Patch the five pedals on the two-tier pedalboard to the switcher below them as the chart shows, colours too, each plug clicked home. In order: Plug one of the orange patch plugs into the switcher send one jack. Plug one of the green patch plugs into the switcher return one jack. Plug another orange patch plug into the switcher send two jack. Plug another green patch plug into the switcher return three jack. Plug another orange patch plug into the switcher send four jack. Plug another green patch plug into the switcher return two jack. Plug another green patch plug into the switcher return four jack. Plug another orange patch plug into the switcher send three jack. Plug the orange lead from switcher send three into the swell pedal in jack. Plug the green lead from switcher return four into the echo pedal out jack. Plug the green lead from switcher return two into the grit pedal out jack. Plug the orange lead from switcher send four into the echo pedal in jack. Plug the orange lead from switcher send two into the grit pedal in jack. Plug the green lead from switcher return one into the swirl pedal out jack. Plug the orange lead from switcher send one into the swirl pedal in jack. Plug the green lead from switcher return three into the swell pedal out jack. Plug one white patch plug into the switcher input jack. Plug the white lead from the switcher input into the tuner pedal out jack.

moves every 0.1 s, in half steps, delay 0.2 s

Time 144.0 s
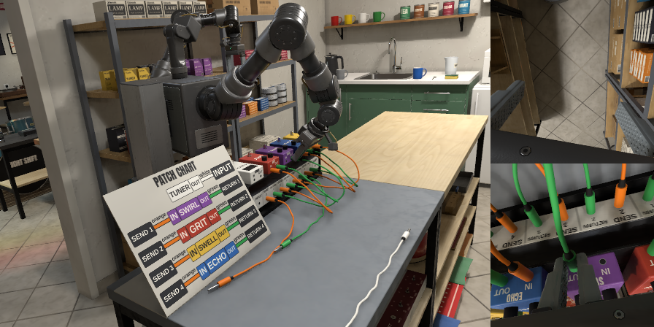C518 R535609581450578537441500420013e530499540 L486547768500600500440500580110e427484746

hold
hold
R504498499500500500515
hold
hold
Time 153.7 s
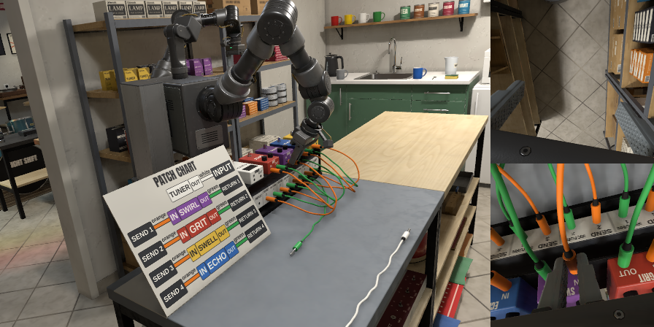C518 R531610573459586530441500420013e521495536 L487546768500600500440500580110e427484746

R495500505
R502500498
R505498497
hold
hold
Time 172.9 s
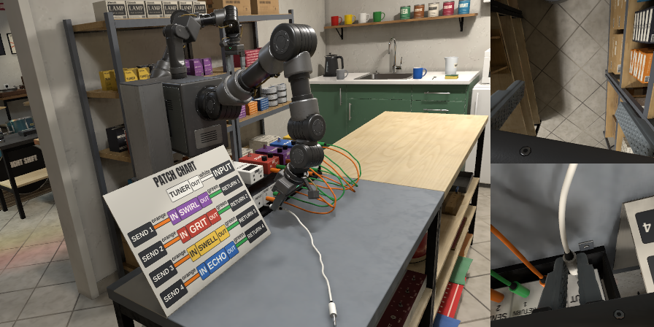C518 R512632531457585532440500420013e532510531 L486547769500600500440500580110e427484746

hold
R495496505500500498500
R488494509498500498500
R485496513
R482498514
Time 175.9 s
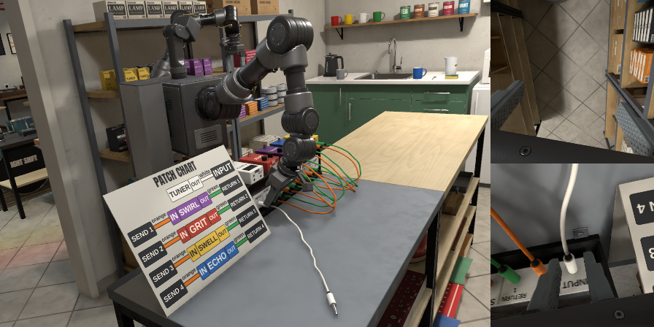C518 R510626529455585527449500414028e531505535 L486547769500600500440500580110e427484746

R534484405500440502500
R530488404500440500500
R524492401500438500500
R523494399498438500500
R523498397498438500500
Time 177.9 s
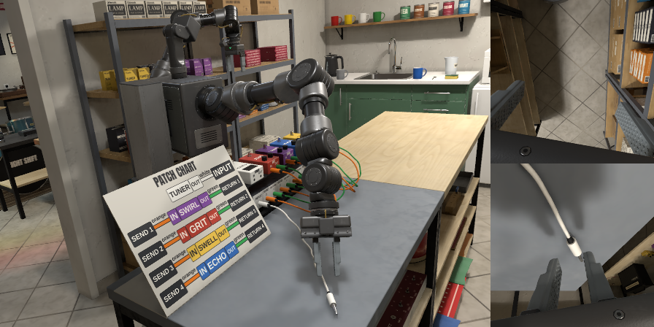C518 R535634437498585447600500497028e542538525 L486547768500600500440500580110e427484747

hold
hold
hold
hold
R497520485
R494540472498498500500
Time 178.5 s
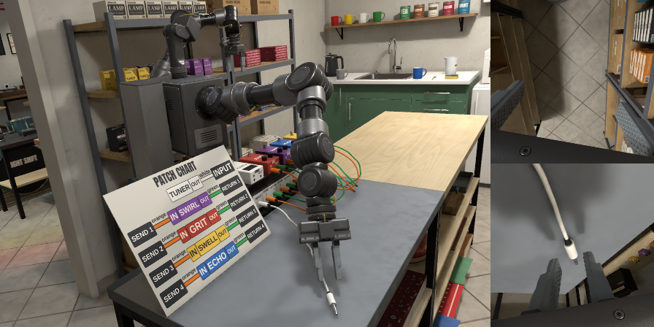C518 R535635436501585447600500501028e541539524 L486547769500600500440500580110e427484747

R494546472
R499534479
R500518490
R501506496
R500500500
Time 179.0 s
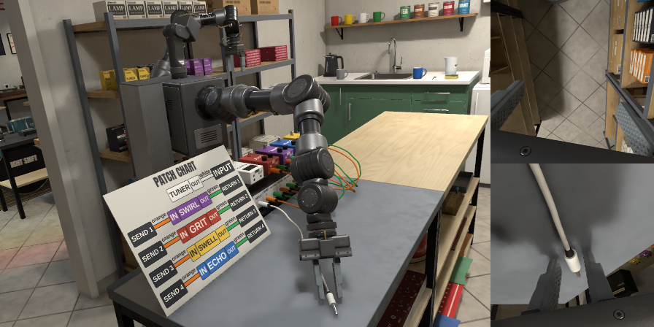C518 R534643431501585447600500502028e538547519 L486546768500600500440500580110e427484747

hold
hold
hold
hold
R500498502500500500472
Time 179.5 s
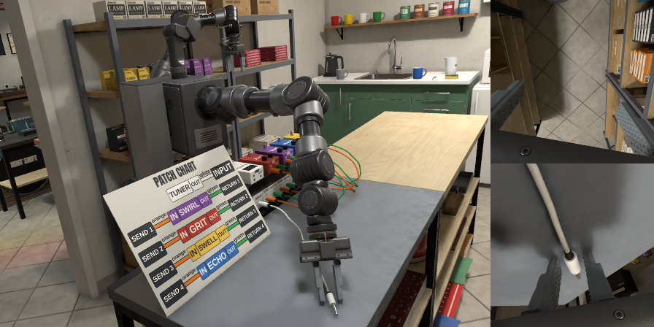C518 R534643431501584446600500502028e537548519 L486547768500600500440500580110e427484747

hold
hold
hold
hold
hold
R500490502
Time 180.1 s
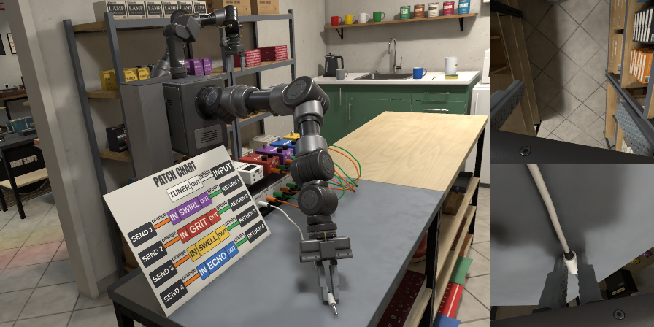C518 R534643431501584446600500502013e538548519 L486547769500600500440500580110e427484747

R498474508
R498448518500508500500
R494426534500522500500
R493412548500538500500
R493412560502550500500
R493420568502560500500
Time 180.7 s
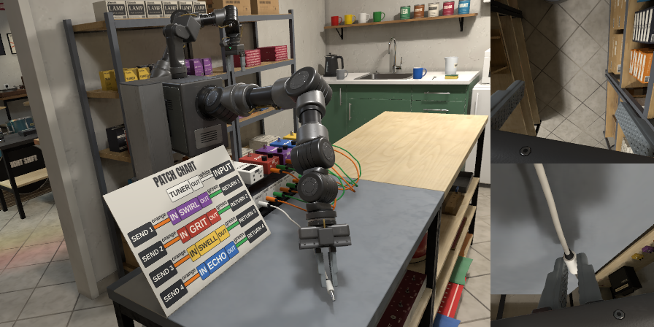C518 R533632435496584446600499492013e542536527 L486547768500600500440500580110e427484747

R493428574502562502500
R492434582502564502500
R492442588502564500500
R492448597500564500500
R494454601500564502500
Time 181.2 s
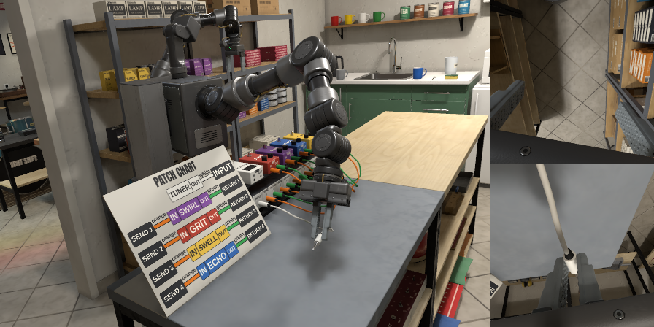C518 R531613454471585456583500444013e547519542 L486547769500600500440500580110e427484747

R495460603502562502500
R495468605502564500500
R492474609502564500500
R491480611502564500500
R491486611502564500500
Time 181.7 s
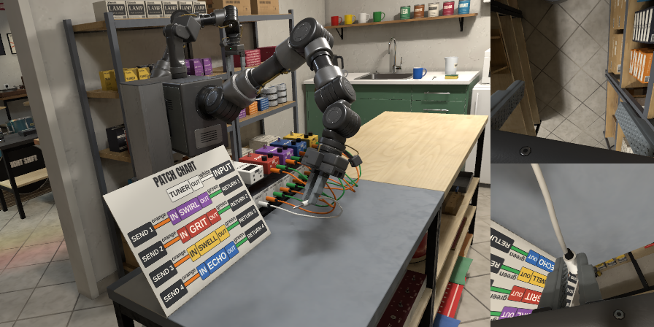C518 R529603479452585477542499409013e546507553 L486547769500600500440500580110e427484747

R489492612502564500500
R487498612502562500500
R483504611502562500500e455462492
R480512608500564502500
R476520605502564502500
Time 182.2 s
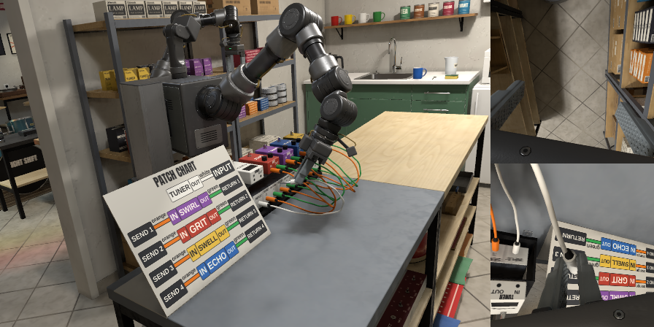C518 R526600507447585506489500401013e537496554 L486547769500600500440500580110e427484746

R472526598502558500500
R464534588502548498500
R462534567500532500500
R470526542500516500500
R483516521
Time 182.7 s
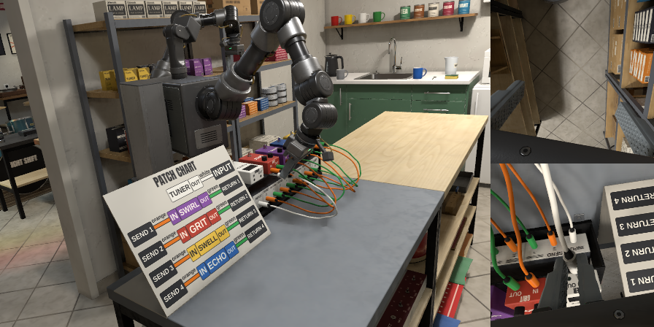C518 R518607532456585530444500417013e524491545 L486547769500600500440500580110e427484746

R494508509
hold
hold
hold
R498498502
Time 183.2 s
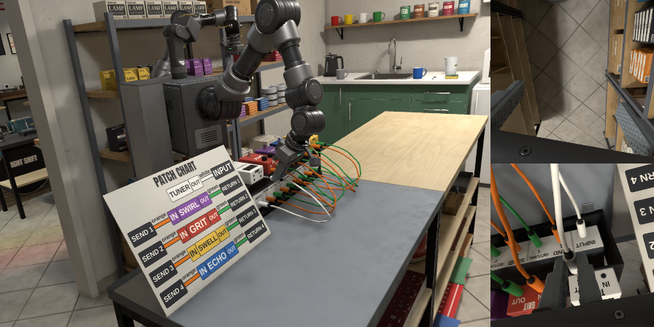C518 R515610536457585532440500420013e523491543 L486547769500600500440500580110e427484746

R495498505
R490498508
R485500511
R483500513
R478498517
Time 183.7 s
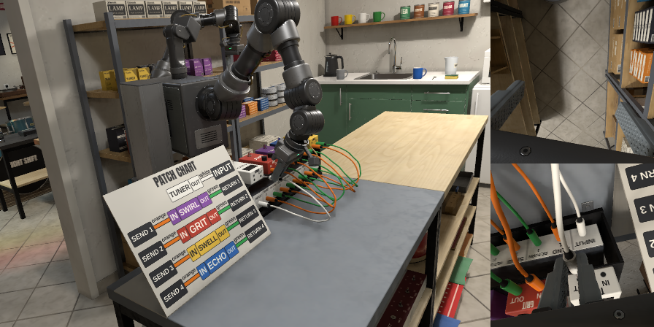C518 R513609537457585532441500420013e523490544 L486547769500600500440500580110e427484746

R473498521
R468498524e498492508
R463500527e501494506
R465500527
R473498521
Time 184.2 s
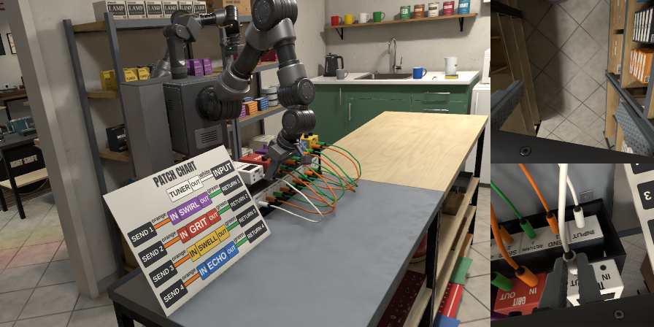C518 R508609540458585531441500420013e521488546 L486547768500600500440500580110e427484746

R480498516
hold
R488498509
R495498505
R497498503
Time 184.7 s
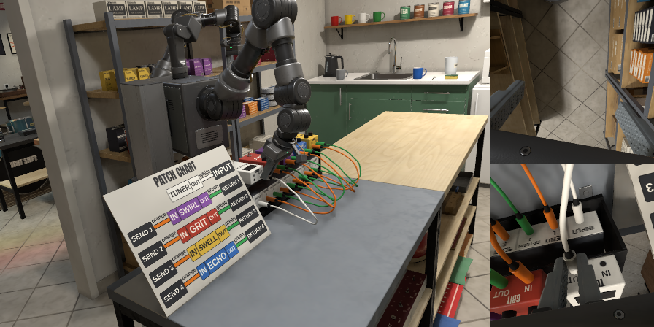C518 R506610541459586530441500419013e520487546 L487547768500600500440500580110e427484746

hold
hold
hold
R497498503503500503515
hold
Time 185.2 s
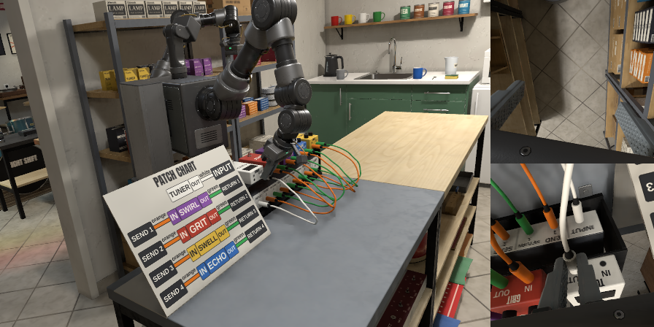C518 R506610541458585531441500420013e521488545 L486547768500600500440500580110e427484746

hold
hold
hold
hold
R508484492
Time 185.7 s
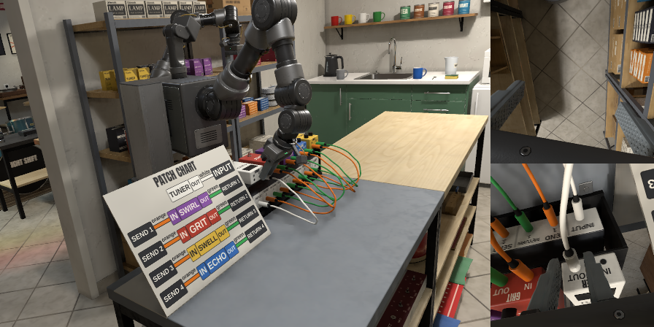C518 R506609542457584532441500419028e521489545 L486547769500600500440500580110e427484746

R518464484
R528450478e475474521
R532448476e434478483
R535446473500500500540e402488445
R543438465500500500540e411500441
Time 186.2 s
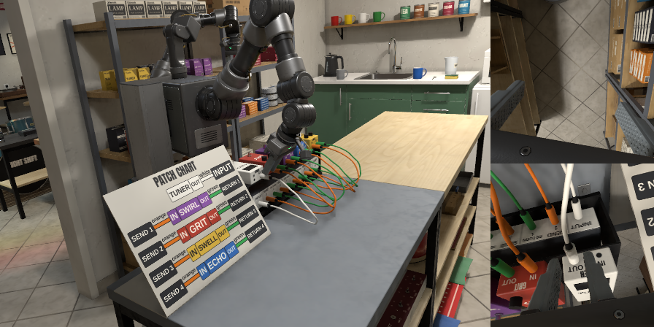C518 R510602538457584532441500419028e515484546 L486547769500600500440500580110e427484746

R553426457500500500540e452504467
R562422454500500500540e500500500
R563428457500500502540e536496522
R554442463500500502540
R537462473500500502527
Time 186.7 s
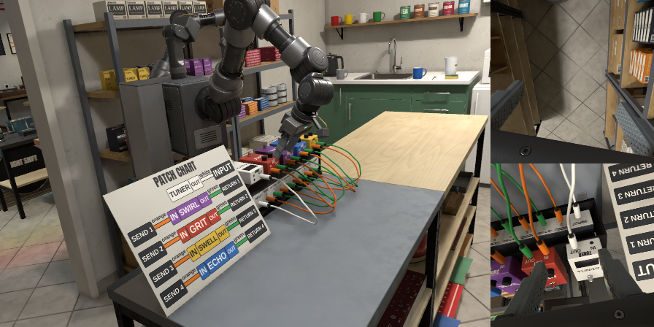C518 R523584529458585532440501420076e506483541 L486546768500600500440500580110e427484746

R519480482
R506494491
hold
hold
hold
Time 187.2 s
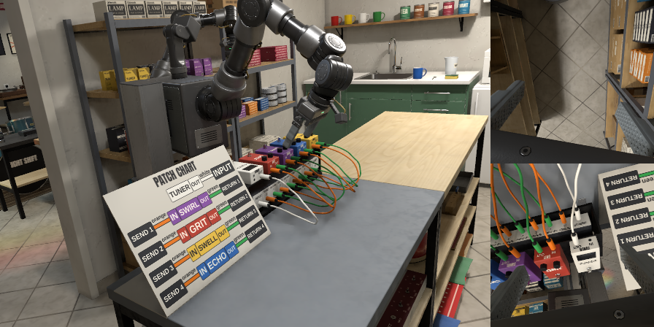C518 R530577524457584532440500420110e512483544 L486547768500600500440500580110e427484746

hold
hold
hold
hold
hold
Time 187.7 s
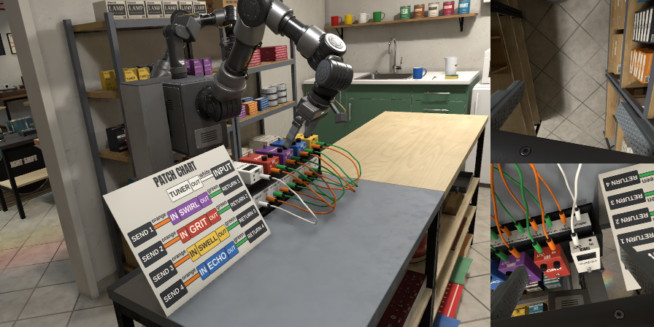C518 R530578524457584532440500420110e512483544 L486547769500600500440500580110e427484746

hold
hold
hold
hold
hold
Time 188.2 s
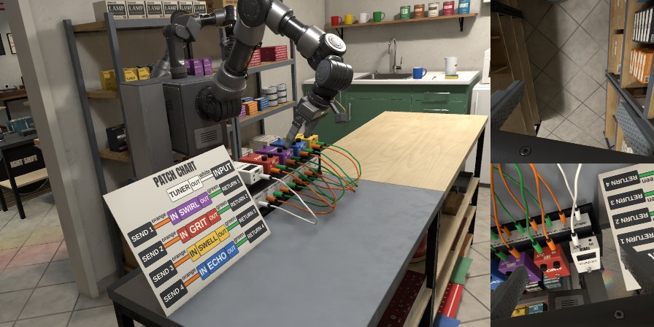C518 R530578524457584532440500420110e512483544 L486547769500600500440500580110e427484746

done
